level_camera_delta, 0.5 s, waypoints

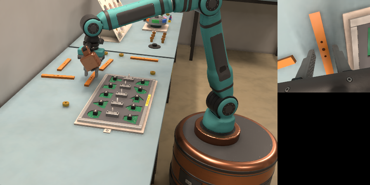R -180 617 1410, 0 100 0, 99 0 -17, 37. Camera 647, 3 44 90, 100 -6 0

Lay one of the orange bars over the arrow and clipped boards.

R500515500500500500463
